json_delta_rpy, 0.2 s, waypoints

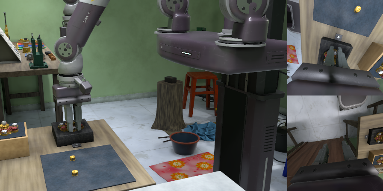R 399 -311 993, 1 0 -100, 0 100 0, 45. L 474 0 847, -1 0 -100, 100 6 -1, 13. Base. Camera 632 869 1180, -38 -88 -27, -92 40 0

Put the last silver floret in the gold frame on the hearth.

{"right": {"position": {"x": 0.0, "y": -0.3, "z": 0.0}}, "left": {"position": {"x": 0.1, "y": -0.1, "z": -0.4}, "rotation": {"roll": 0.0, "pitch": 0.0, "yaw": 0.8}, "grip": 0.22}, "base": {"forward": 0.6, "left": -0.6, "turn_left": 0.0}}
